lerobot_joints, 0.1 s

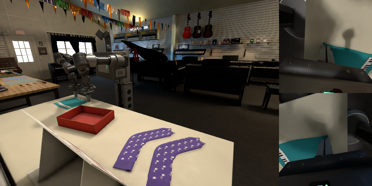R joints 97 21 -119 126 -65 -9 91, 394 -164 814, 0 0 -100, -98 -17 0, 2. L joints 96 3 -115 123 -66 -8 128, 354 58 814, 0 0 -100, 98 17 0, 2. Torso joints 687. Base. Camera 836 1248 1254, -67 -68 -30, -71 71 -2
{"right_j1.pos": 97.0, "right_j2.pos": 20.8, "right_j3.pos": -118.7, "right_j4.pos": 125.7, "right_j5.pos": -64.7, "right_j6.pos": -9.4, "right_j7.pos": 91.2, "right_grip.pos": 2, "left_j1.pos": 95.8, "left_j2.pos": 2.5, "left_j3.pos": -115.1, "left_j4.pos": 123.3, "left_j5.pos": -65.8, "left_j6.pos": -8.4, "left_j7.pos": 127.7, "left_grip.pos": 2, "t1.pos": 686.5, "forward.pos": 0.0, "left.pos": 0.0, "turn_left.pos": 0.0}

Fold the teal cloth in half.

{"right_j1.pos": 97.8, "right_j2.pos": 20.9, "right_j3.pos": -118.3, "right_j4.pos": 125.6, "right_j5.pos": -64.9, "right_j6.pos": -8.4, "right_j7.pos": 91.1, "right_grip.pos": 1, "left_j1.pos": 96.5, "left_j2.pos": 3.0, "left_j3.pos": -114.6, "left_j4.pos": 123.4, "left_j5.pos": -65.9, "left_j6.pos": -7.5, "left_j7.pos": 127.4, "left_grip.pos": 1, "t1.pos": 686.2, "forward.pos": 0.0, "left.pos": 0.0, "turn_left.pos": 0.0}
